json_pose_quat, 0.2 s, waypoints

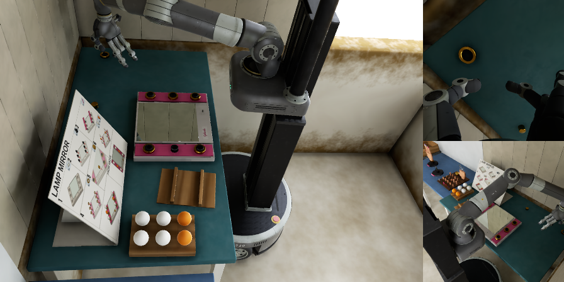R 694 -256 906, -1 0 -100, -87 49 0, 48, tips 0 -36 158, 30 125 157, 0 34 160, -30 118 163. Base. Camera 332 1178 1923, -8 -68 -73, -99 0 11
{"arm": {"position": [0.694, -0.256, 0.906], "rotation": [0.004, 0.504, -0.864, -0.001], "gripper": 0.048, "thumb": [0.000, -0.036, 0.158], "index": [0.030, 0.125, 0.157], "middle": [0.000, 0.034, 0.160], "ring": [-0.030, 0.118, 0.163]}, "base": [0.000, 0.000, 0.000]}

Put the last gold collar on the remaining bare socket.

{"arm": {"position": [0.714, -0.298, 0.905], "rotation": [0.001, 0.436, -0.900, 0.002], "thumb": [0.000, -0.037, 0.158], "index": [0.030, 0.124, 0.157], "ring": [-0.030, 0.123, 0.159]}}
